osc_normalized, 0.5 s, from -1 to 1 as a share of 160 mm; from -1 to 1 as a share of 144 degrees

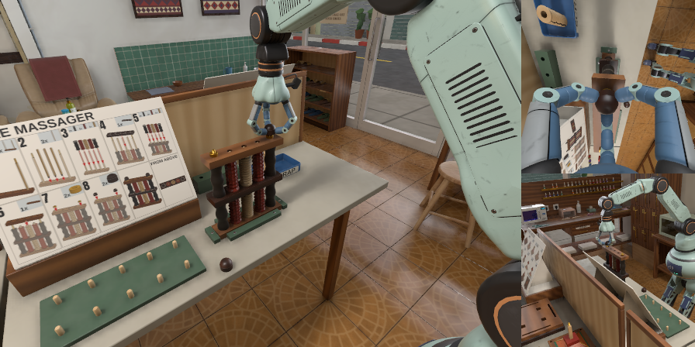R 548 -85 1079, 1 1 -100, -89 45 0, 26, tips 0 -23 131, 18 9 131, -19 8 131. Base. Camera 31 322 1360, 69 -50 -53, -59 -80 -2

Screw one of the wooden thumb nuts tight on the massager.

[0.013, 0.000, 0.020, 0.000, 0.000, 0.000, 0.84, 0.000, 0.000, 0.000, 0.000, 0.000, 0.000, 0.000, 0.000, 0.000, 0.000, 0.000, 0.000]
